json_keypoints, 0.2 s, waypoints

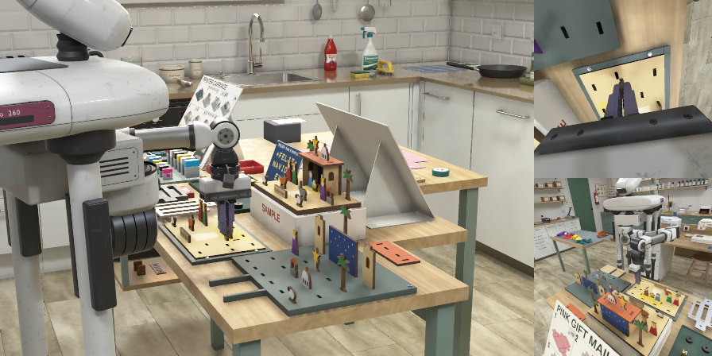R 608 223 914, 0 -1 -100, -97 25 0, 5. Base. Camera -355 -1253 1483, 57 78 -25, 81 -59 -1
{"arm": {"points": [607.9, 224.1, 1033.8, 619.8, 220.1, 913.8, 595.3, 226.5, 913.8]}, "base": [0.0, 0.0, 0.000]}

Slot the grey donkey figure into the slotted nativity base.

{"arm": {"points": [592.9, 263.9, 1029.6, 602.1, 261.1, 909.6, 582.6, 266.2, 909.6]}, "base": [0.1, -0.1, 0.000]}
